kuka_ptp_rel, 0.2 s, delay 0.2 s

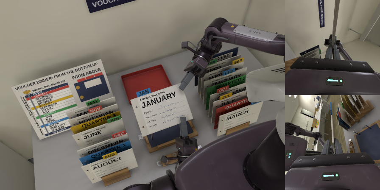R joints 82 34 -95 67 -72 68 -112, 483 -61 311, -47 82 -33, 58 0 -82, 16. L joints -12 10 -59 86 54 51 -85, 384 -25 238, 80 -23 55, -57 0 82, 4. Torso joints 830. Base. Camera 6 198 1034, 56 -12 -82, -33 -94 -9

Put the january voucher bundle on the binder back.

R: PTP_REL {A1 4.18, A2 0.82, A3 -3.52, A4 0.86, A5 0.96, A6 -0.48, A7 -2.41}
L: PTP_REL {A1 0.12, A2 -0.26, A3 -0.04, A4 -0.41, A5 -0.33, A6 -1.04, A7 -0.21}
L: GRIP(0.1)
